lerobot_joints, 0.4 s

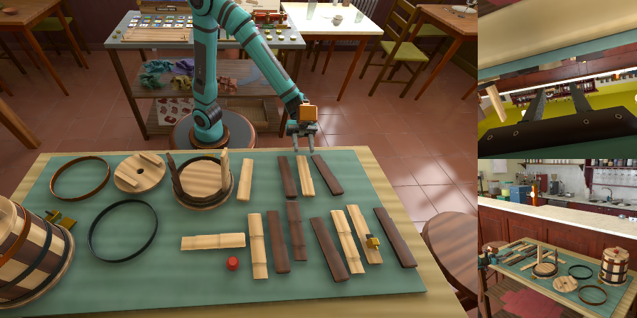R joints -76 1 129 -105 62 132, 395 550 67, 95 28 -13, -28 96 0, 46. Base. Camera 1002 485 661, -62 -18 -76, -32 95 3
{"j1.pos": -76.0, "j2.pos": 0.5, "j3.pos": 129.4, "j4.pos": -105.0, "j5.pos": 62.2, "j6.pos": 132.0, "grip.pos": 42, "forward.pos": 0.0, "left.pos": 0.0, "turn_left.pos": 0.0}

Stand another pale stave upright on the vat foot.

{"j1.pos": -76.1, "j2.pos": 1.1, "j3.pos": 130.0, "j4.pos": -105.4, "j5.pos": 62.5, "j6.pos": 133.2, "grip.pos": 42, "forward.pos": 0.0, "left.pos": 0.1, "turn_left.pos": 0.0}
